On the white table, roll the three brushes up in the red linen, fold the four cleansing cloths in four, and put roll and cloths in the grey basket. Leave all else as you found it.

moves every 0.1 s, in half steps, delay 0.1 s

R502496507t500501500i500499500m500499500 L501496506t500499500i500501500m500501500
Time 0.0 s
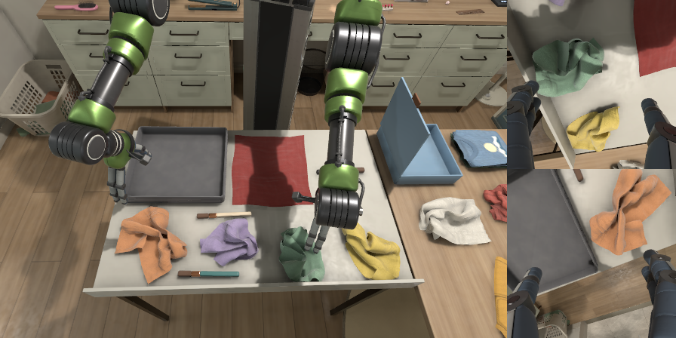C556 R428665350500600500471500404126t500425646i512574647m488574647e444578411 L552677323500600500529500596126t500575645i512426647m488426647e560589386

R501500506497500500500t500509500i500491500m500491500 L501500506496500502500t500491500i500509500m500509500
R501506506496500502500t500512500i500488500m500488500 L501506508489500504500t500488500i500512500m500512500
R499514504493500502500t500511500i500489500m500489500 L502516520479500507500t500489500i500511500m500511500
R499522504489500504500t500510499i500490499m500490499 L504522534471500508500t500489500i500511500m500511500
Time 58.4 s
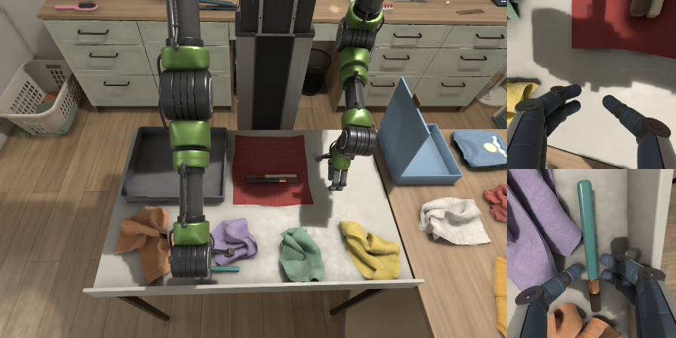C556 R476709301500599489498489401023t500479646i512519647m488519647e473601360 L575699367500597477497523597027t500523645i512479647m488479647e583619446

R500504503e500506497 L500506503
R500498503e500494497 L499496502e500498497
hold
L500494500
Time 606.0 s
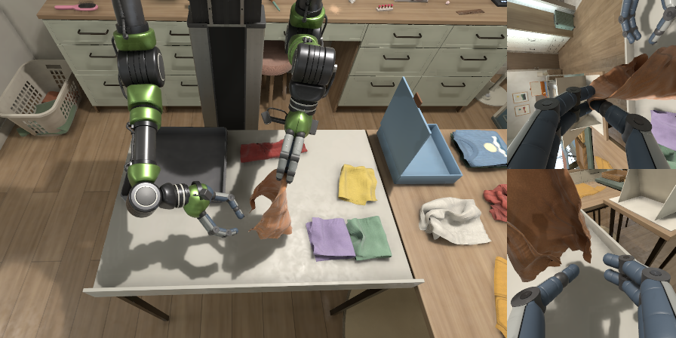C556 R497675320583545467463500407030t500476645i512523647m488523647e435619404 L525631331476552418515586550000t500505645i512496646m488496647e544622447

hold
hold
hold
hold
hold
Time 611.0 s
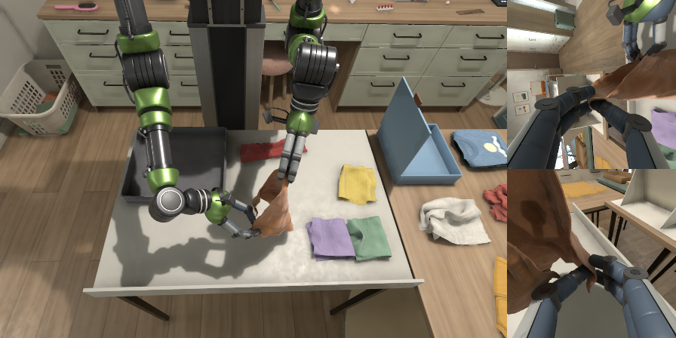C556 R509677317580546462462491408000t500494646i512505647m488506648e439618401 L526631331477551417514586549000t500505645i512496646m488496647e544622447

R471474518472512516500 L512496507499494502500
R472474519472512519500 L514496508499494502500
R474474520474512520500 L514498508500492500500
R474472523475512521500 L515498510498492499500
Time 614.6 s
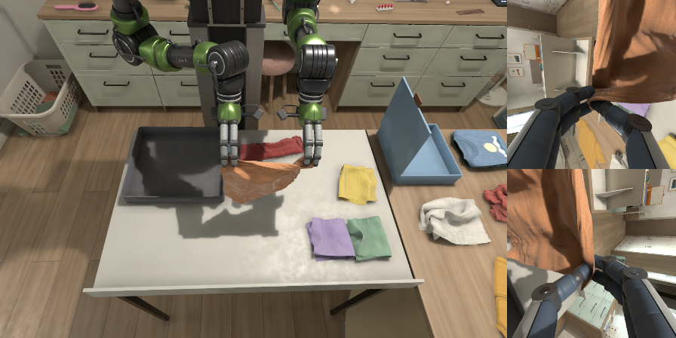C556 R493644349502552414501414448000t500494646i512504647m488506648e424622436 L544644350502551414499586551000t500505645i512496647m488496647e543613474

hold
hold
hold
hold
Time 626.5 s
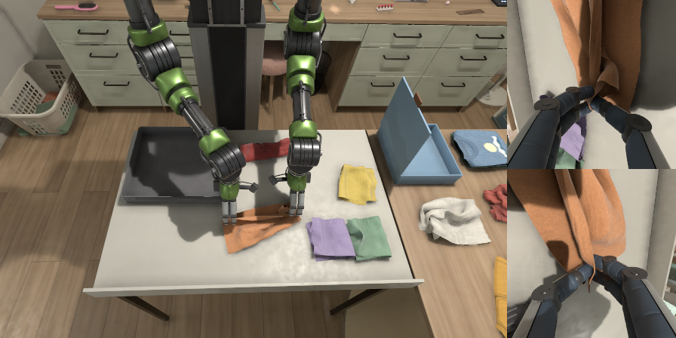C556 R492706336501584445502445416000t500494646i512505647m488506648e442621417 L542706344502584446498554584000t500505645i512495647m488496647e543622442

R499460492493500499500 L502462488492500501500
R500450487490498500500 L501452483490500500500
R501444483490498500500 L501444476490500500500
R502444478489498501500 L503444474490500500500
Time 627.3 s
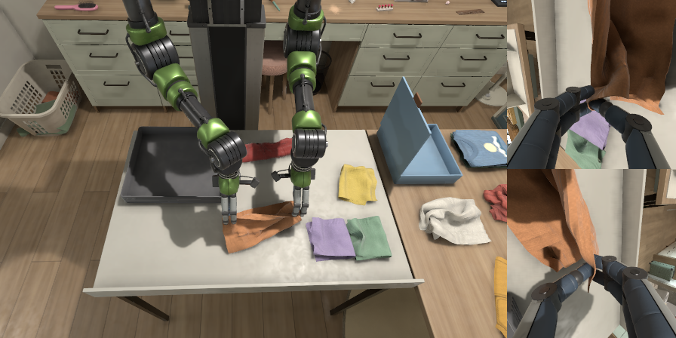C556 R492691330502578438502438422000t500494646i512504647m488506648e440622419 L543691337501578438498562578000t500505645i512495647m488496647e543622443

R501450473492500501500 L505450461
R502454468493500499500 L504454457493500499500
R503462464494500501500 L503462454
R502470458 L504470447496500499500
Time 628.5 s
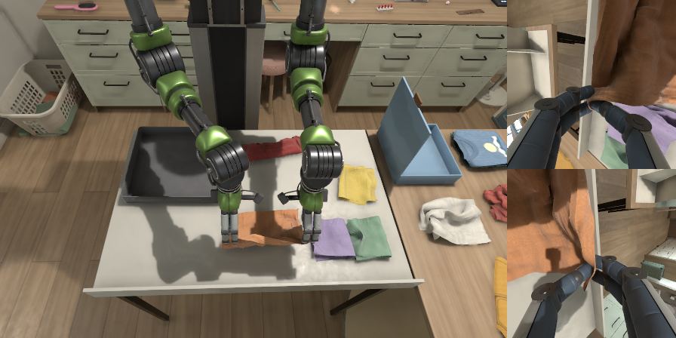C556 R494679310502577436502436423000t500494646i512504647m488506648e448618404 L545680310502577436497564577000t500505645i512495647m488496647e543621417

R499538469517500501500 L502538456517500501500
R500546472517500501500 L501546460517500501500
R500548474520500501500 L501548463520500501500
R500550474521500499500 L500550464520500501500
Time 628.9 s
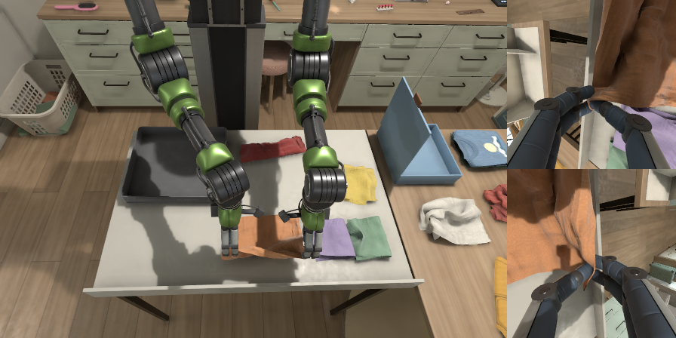C556 R494686304502582443503443418000t500494646i512505647m488506648e452613394 L545686302501583444497556583000t500505645i512495647m488496647e543618404

R499548476521500499500 L499548469521500499500
R499544479520500501500 L500544474520500501500
R498536486517500501500 L499536482517500501500
R499526492513500500500 L500526490513500500500
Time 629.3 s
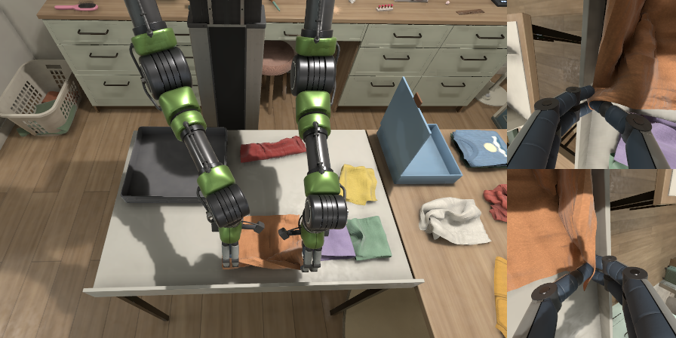C556 R494693301501588452503452412000t500494646i512505647m488506648e456608385 L545693298501588453497547588000t500505645i512495647m488496647e544613393

R498514499508500499500 L500514497
R499506502 L500506500
R498500503
hold
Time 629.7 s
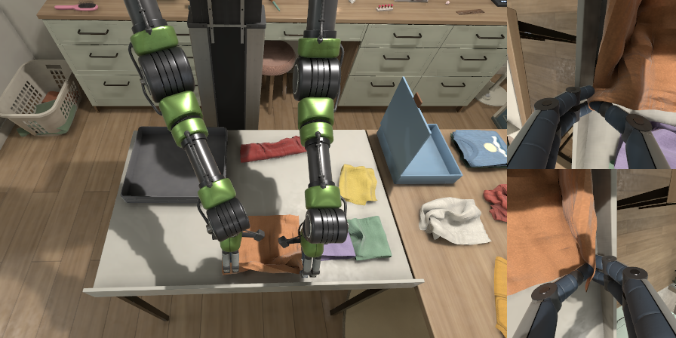C556 R494697299501591458502457410000t500494646i512505647m488506648e459602378 L545697296501591458497542591000t500505645i512495647m488496647e544610386

hold
hold
R498492506494500501500 L499492507496500499500
R497484510490500500500 L499484514491500498500
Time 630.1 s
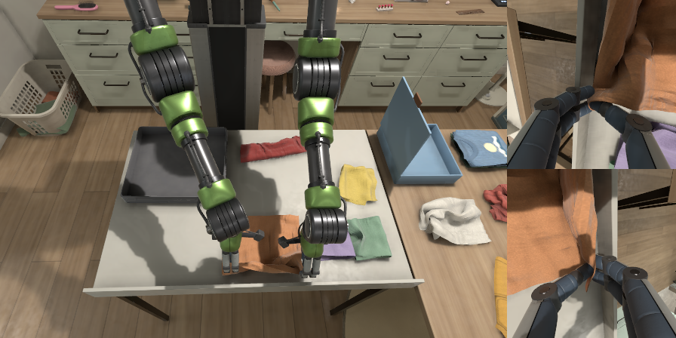C556 R494697299501590457502457410000t500494646i512505647m488506648e459602378 L545697296501590457497543590000t500505645i512495647m488496647e544610386

R497476520484500500500 L497474526486500499500
R494468526479500501500 L497466533480500499500
R494464531474500500500 L496462537476500499500
R494464531473500499500 L496462540473500499500
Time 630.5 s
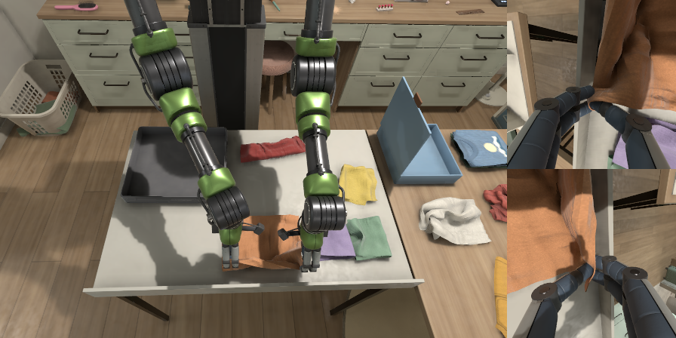C556 R494693302501586448503448414000t500494646i512505647m488506648e454611389 L545693300501586449497551586000t500505645i512495647m488496647e543616398

R495464532473500499500 L497464539471500498500
R496466530472500500500 L497466539471500498500
R496466530472500500500 L497468539471500498500
R498470532470500499500 L498470542470500499500
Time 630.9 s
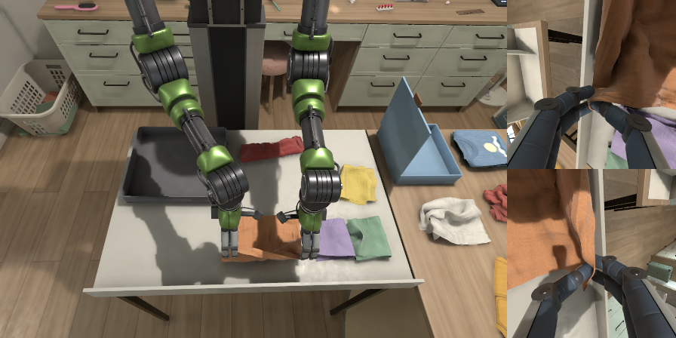C556 R494687306501577436503436423000t500494646i512505647m488506648e449617402 L545687306502577436498564577000t500505645i512495647m488496647e543621414

R497476536471500498500 L498474544472500500500
R495484539473500499500 L497482549474500500500
R495492542477500500500 L497492552477500500500
R495498542480500499500 L496500553480500499500
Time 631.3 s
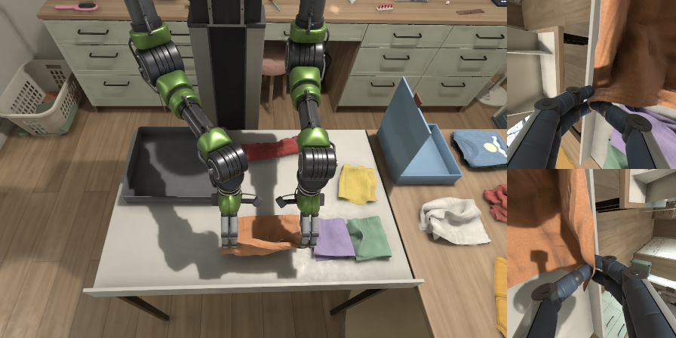C556 R493684311502567426502426433000t500494646i512504647m488505648e445620410 L544683312502568426498574568000t500505645i512495647m488496647e543622425

R495504539483500499500 L496504550483500499500
R495506535487500500500 L495506545486500499500
R498508529490500500500 L495506535
R497508523 L497506526
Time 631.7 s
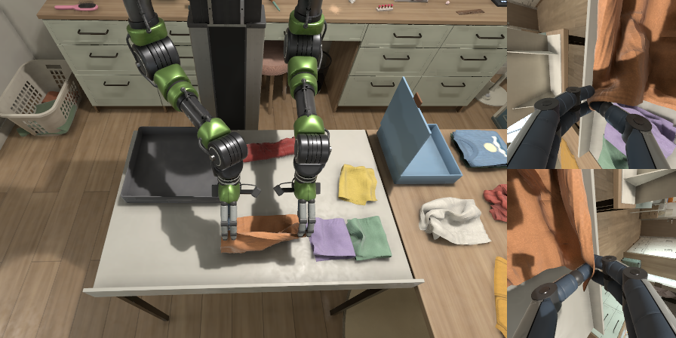C556 R493684318502560420502420440000t500494646i512504647m488505648e440622419 L544684320502560420498580560000t500505645i512495647m488496647e543622439

hold
L499502507498500499500
hold
L500500503
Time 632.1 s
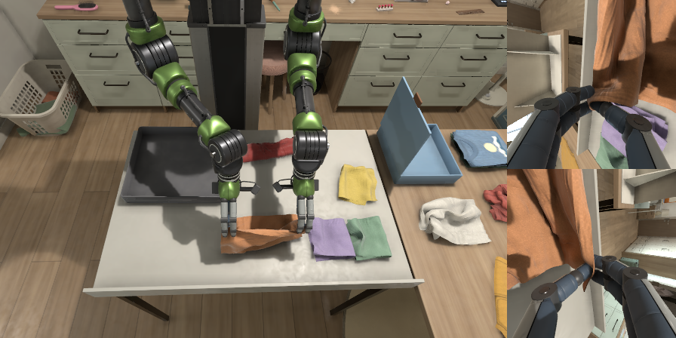C556 R493685319502559419502419441000t500494646i512504647m488505648e440622421 L543685322502559420498580559000t500505645i512495647m488496647e543622441

hold
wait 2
R500498497 L501500493
R499498492 L501500483
R501498483501498498500 L501502467
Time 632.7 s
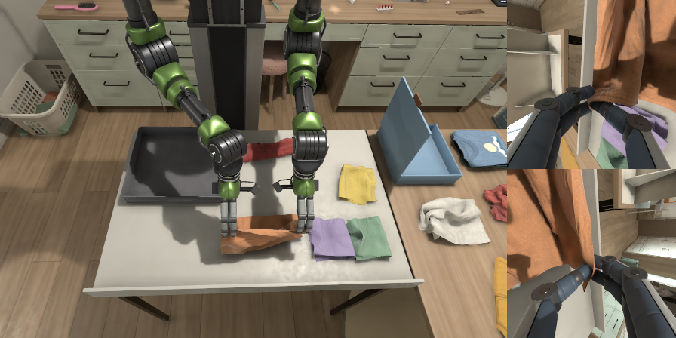C556 R493685319502559419502419441000t500494646i512504647m488505648e440622421 L544685321502559419499581559000t500505645i512495647m488496647e543622441

R502500478503498500500 L501506457
R503502477 L501508450
R503500477504500501500 L503512451499500502500
R501500476 L502514453
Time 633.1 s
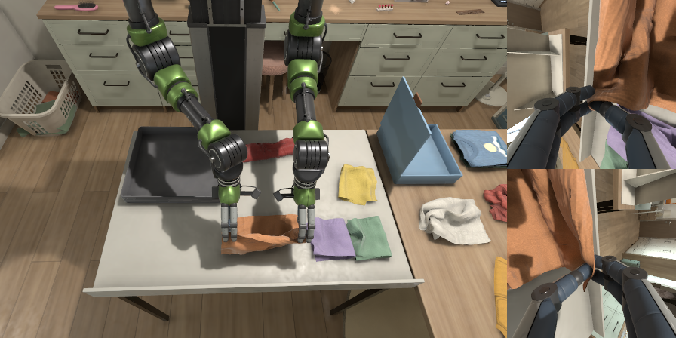C556 R493685315503560420502420440000t500494646i512504647m488505648e442621417 L544686313502559419499581559000t500505645i512495647m488496647e543623433

R501502476506500499500 L500516454
R503506477506500499500 L500520454
R503510477508500499500 L502524456503498500500
R503514477508500499500 L501528457
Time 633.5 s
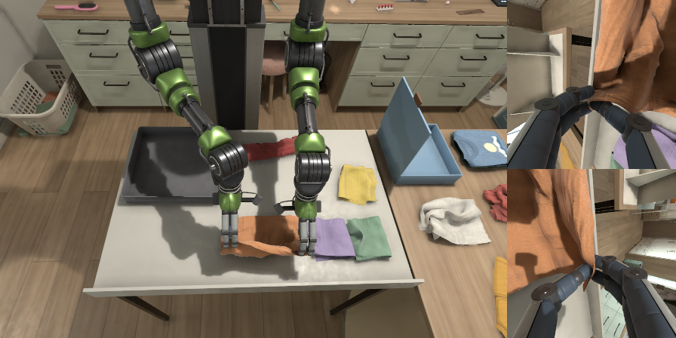C556 R494686311503562422502422438000t500494646i512504647m488505648e444621414 L544689306502559419498581559000t500505645i512495647m488496647e543622427

R502514478508500499500 L501530460504500498500
R501514486507500501500 L501530473
R501508496 L500530490500500500500
R498500512504500501500 L502522514493500499500
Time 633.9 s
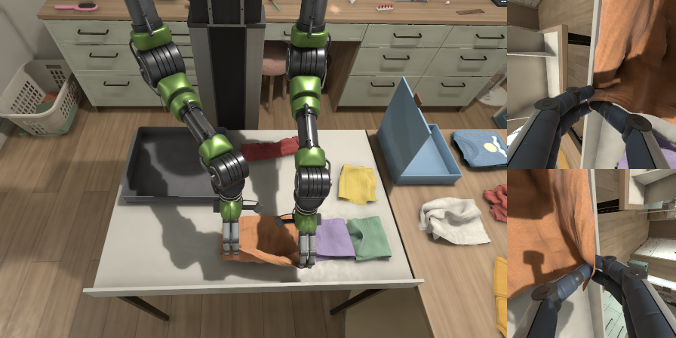C556 R494689307503566425502425434000t500494646i512504647m488505648e446619409 L544694300502560420498580560000t500505645i512495647m488496647e543621418

R496494525 L500514536488500498500
R495492539 L500506551487500500500
R494494543 L499502556488500498500
R494500549503500500500 L499500556
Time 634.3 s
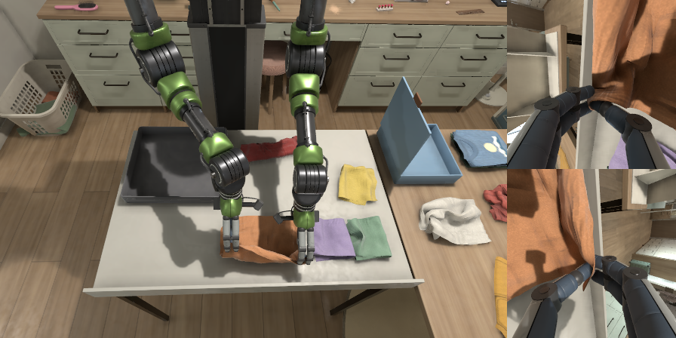C556 R494688311502567426502426433000t500494646i512504647m488505648e446619410 L544697305502556417498583556000t500505645i512495647m488496647e543622422

R493506551504500501500 L499500553494498498500
R492512552509500502500 L499498550496498499500
R493516551512500502500 L499498550
R494520549513500500500 L498498547
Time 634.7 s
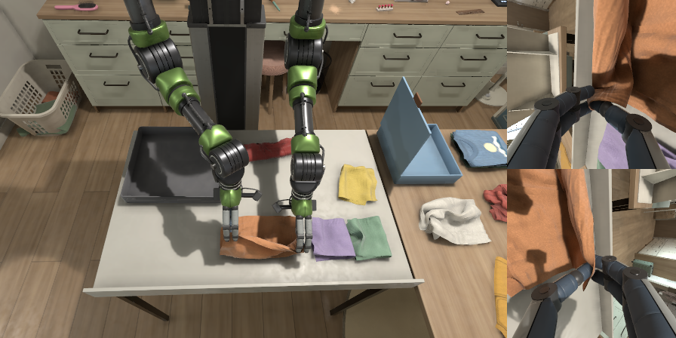C556 R494690319502570428502428430000t500494646i512504647m488505648e443621415 L544697314503553415498585553000t500505645i512495647m488496647e543623433

R494524549513500500500 L498500544500500500500
R494530546513500500500 L498502542
R495534542514500501500 L497502539503500500500
R494536536514500501500 L497502533
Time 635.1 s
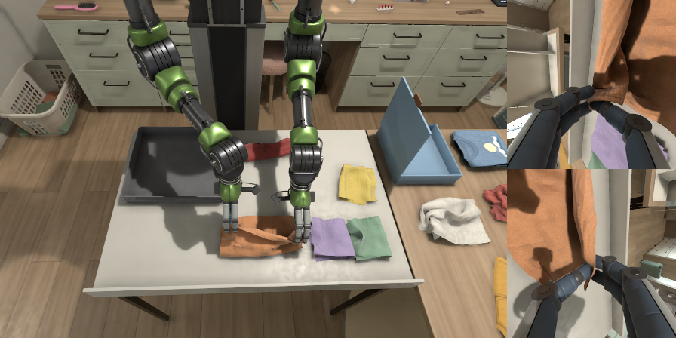C556 R493695327502575434502434425000t500494646i512504647m488505648e442621417 L543697321503554416498584554000t500505645i512495647m488496647e543622439

R496534530513500500500 L499502527506500499500
R497528523511500499500 L499504520
R498522519508500499500 L499502514
R497514510
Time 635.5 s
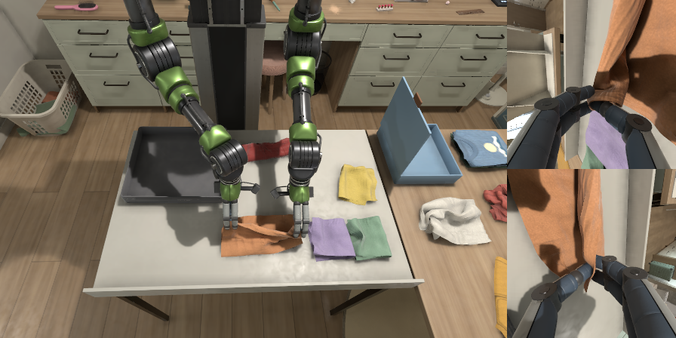C556 R493699330502579438502438421000t500494646i512505647m488505648e442621417 L543698324503556417498583556000t500505645i512495647m488496647e543622441

hold
L499498504
hold
hold
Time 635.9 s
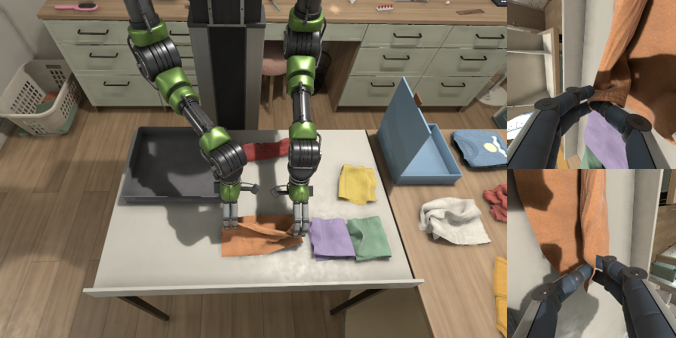C556 R493701331502580440502440420000t500494646i512505647m488505648e442621417 L543698325503556417498583556000t500505645i512495647m488496647e543622442

hold
L500500500503500500500t500487494i500510495m500510495
R499498504 L501500496507500501500t500499498i500500498m500499498
L499502492510500500500t500512500i500488499m500489499
R499500504 L499504489516500500500t500517501m500489499
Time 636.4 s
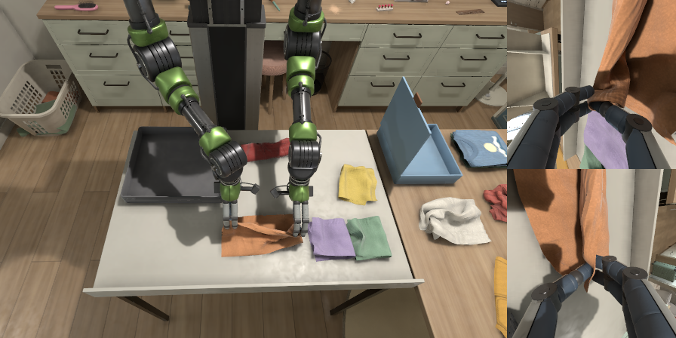C556 R493701331502580440502440420000t500494646i512505647m488505648e442621417 L543698324502558419498581558000t500507644i512493646m488493646e543622440

R499502504502500501500 L497506490516500500500t500518501i500484501m500483500
R499502504 L499504492518502499500t500510501i500490501m500489501
R499502504 L498506496517502501500t500503500i500495501m500494501
R499504504 L499504494517500501500
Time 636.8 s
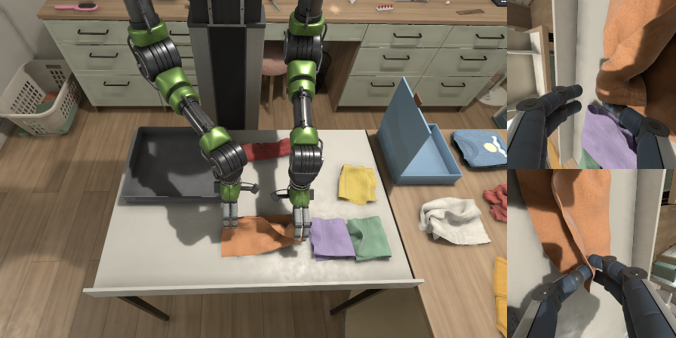C556 R493701332501580440502440420000t500494646i512504647m488505648e442621417 L543700322502566425499575566027t500523646i512479647m488479647e543623435

R499504504503498500500 L500506497517500501500
R498506506 L500506497518500499500
R498506506503500500500 L499508502518500499500
R496508505503500500500 L499506504518500499500
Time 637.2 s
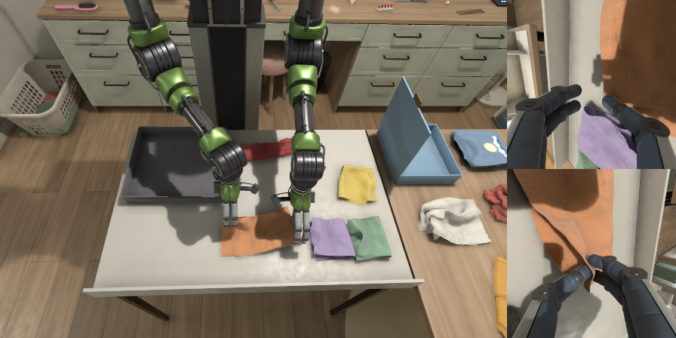C556 R493702332502581441503441419000t500494646i512504647m488505648e442621417 L543701322502572431498569572027t500523646i512479647m488479647e543623431

R496508505 L498506512517500501500
R496506505503500500500 L499506520517500501500
R498504506503500500500 L500506523514500501500
R498504506504500501500 L500504526512500502500
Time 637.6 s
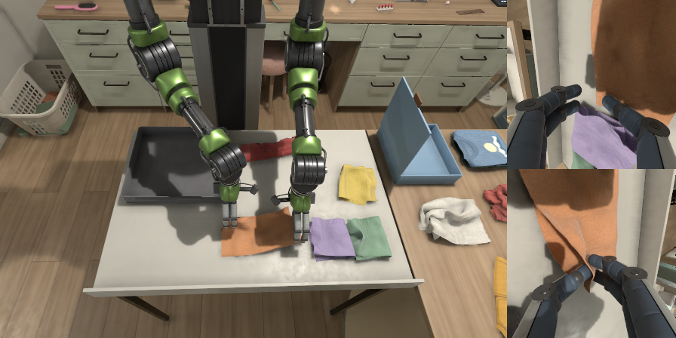C556 R492704333502582443503443418000t500494646i512504647m488505648e442621416 L543703324502579439498561579026t500523646i512479647m488479647e543622427

R498504506 L500504526510500500500
R496504505 L499502527508500499500
L499502527507500501500
R496502505503500500500 L498502529
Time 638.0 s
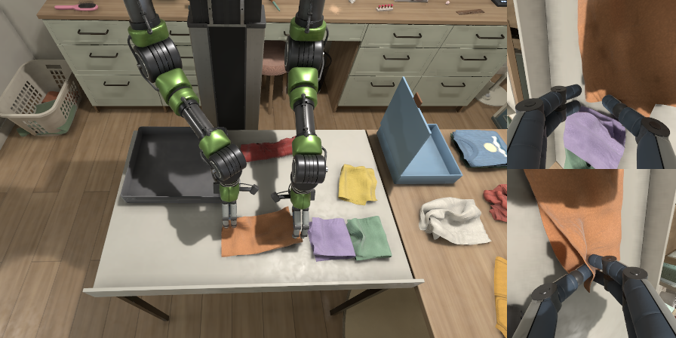C556 R492704333501583444503444417000t500494646i512504647m488505648e443621416 L543703328501582443498557582026t500523646i512479647m488479647e543622428

R498502506 L499500527504500501500
R498504506 L499500530
L499498527
R498502503 L498498529
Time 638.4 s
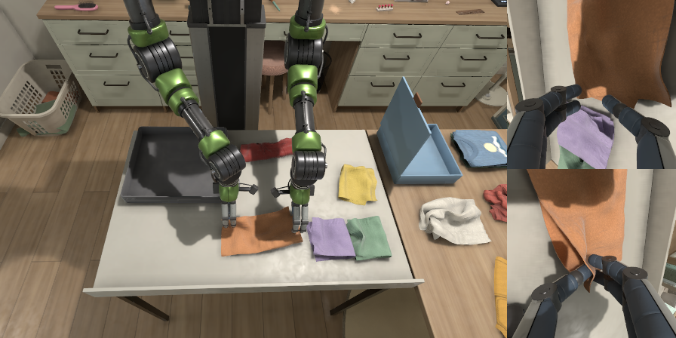C556 R491705334502583445503445417000t500494646i512504647m488505648e443621416 L543704333501583445498555583026t500523646i512479647m488479647e543623432

R498502503 L499498527501500498500
R498502503502500501500 L498498529
R499502504 L499498527
R499502504 L499498527
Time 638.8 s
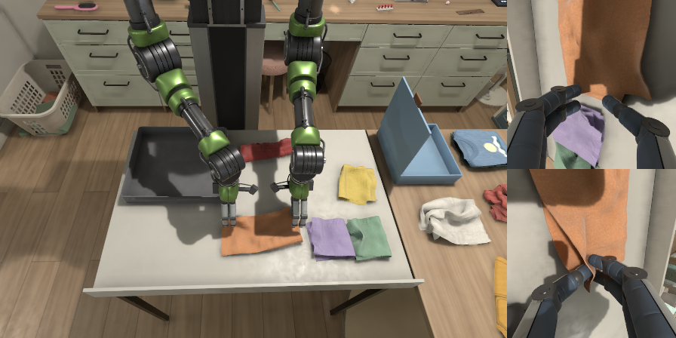C556 R491706334501584445503445416000t500494646i512504647m488505648e442621416 L543703337502584445498555584026t500523646i512479647m488479647e543623435

R499500504501500498500 L499500527502500501500
R498500503 L499500524
L499500520
L499498514
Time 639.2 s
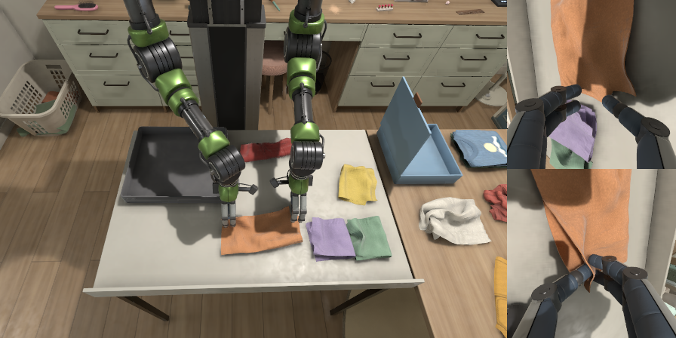C556 R491706335502584446503446416000t500494646i512504647m488505648e443621416 L543703341501584446498554584026t500523646i512479647m488479647e543622439

L500498510
hold
hold
hold
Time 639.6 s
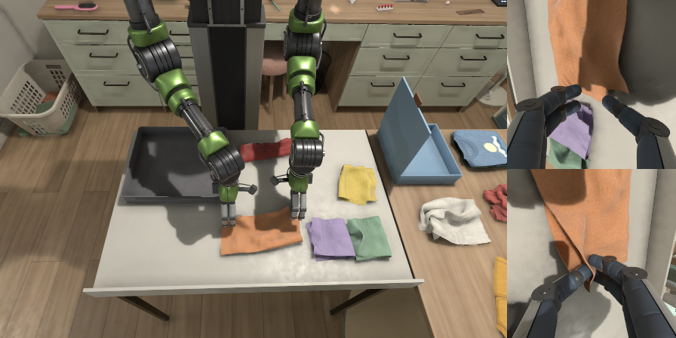C556 R491706335502584446503446416000t500494646i512504647m488505648e442621416 L543703342501584446498554584026t500523646i512479647m488479647e543622440

R499498504m500486493 L499494502
R499496507t500508495i500494496m500493496 L500488503
R498496512t500493499i500509499m500508499 L500480503
R499494514t500487499i500515500m500516499 L502474504
R499494514t500480501i500519500m500519500 L502472504
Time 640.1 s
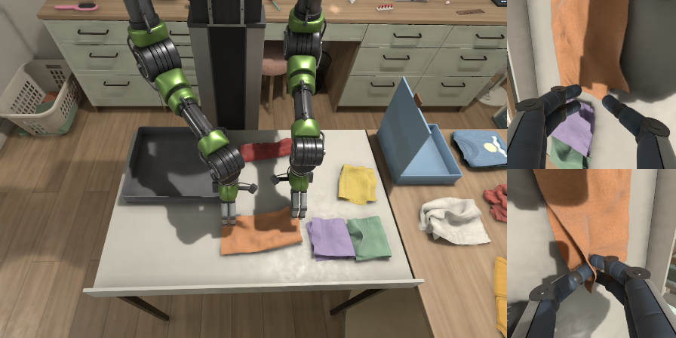C556 R491705336502584446503446416004t500489645i512510646m488511646e442621417 L543701342501584446498554584026t500523646i512479647m488479647e543622441

R499494514t500485501m500514500 L502470504
R499494514i500508500m500507500 L503472502
R497494513m500502500 L503474502
R498494512 L502480501
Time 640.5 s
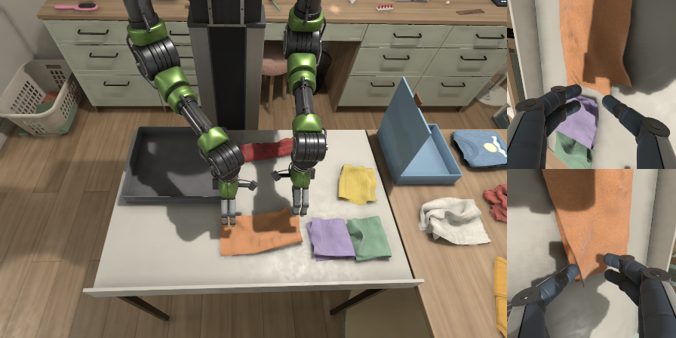C556 R491705338502584446503446416032t500475646i512524647m488524647e441622419 L543697342501584446498554584026t500523646i512479647m488479647e543622442

L500484503
hold
hold
hold
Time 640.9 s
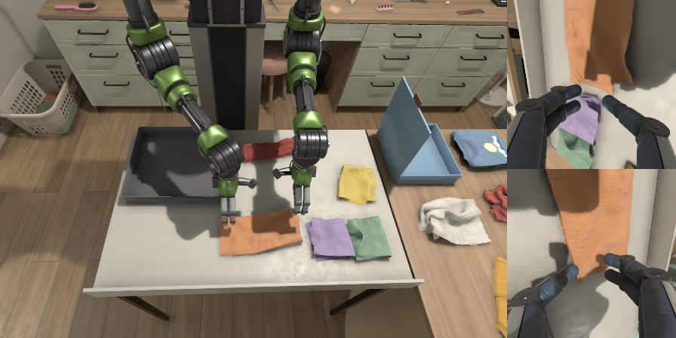C556 R491704339502584446503446416032t500474646i512524647m488524647e440622419 L544695343501584446498554584026t500523646i512479647m488479647e543622443

hold
R502484504 L498490499500494503500t500504500i500496500m500496500
R502466507 L497482498505486507500
R504446511 L495472493507478513500i500496500m500496500
R502434514 L492468491510470516500
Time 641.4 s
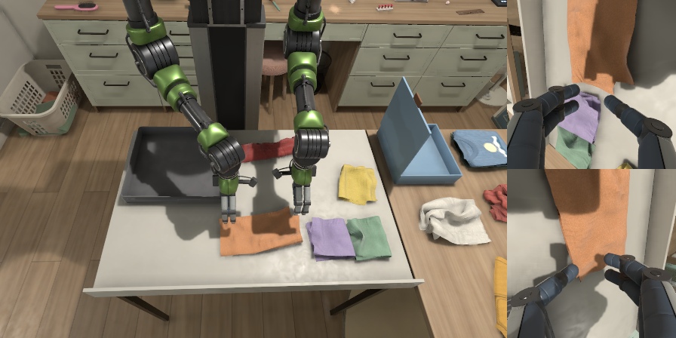C556 R491700339502584446503446416033t500474646i512524647m488524647e439622421 L543693342502585448491552585033t500526646i512476647m488476647e543622442

R501432518 L487470490511466519500
R498438522 L486476489512464520500
R493448528 L483482486512464520500
R486454530502500501500 L480488487512464520500
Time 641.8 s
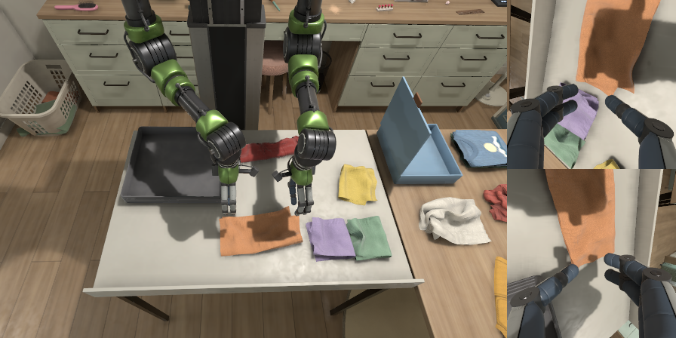C556 R491691342502584446503446416033t500474646i512524647m488524647e438622423 L542689340502588453472546584035t500526646i512475647m488475647e543622439

R477460535502498501500 L476492486513464518500
R470464540503498502500 L470494486515464517500
R463466547503496502500 L466494485515464517500
R457470550 L461494485516464515500
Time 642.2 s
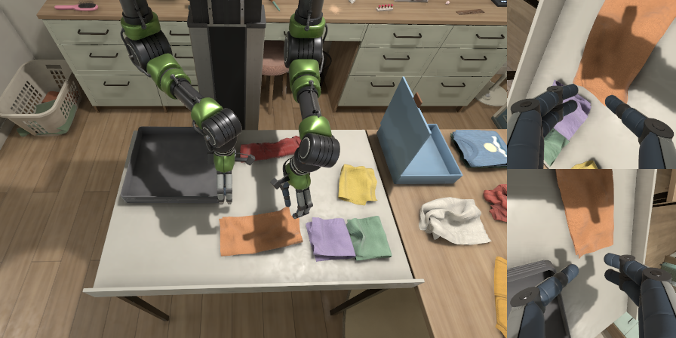C556 R488685347502585447504447415033t500474646i512524647m488524647e434623428 L538688338502592460451536579035t500527646i512475647m488475647e543623433

R453474552503498502500 L460496483516464515500
R451476553503498502500 L457496484516464515500
R451480553505496504500 L455498482517462514500
R452484554 L452498483516462512500
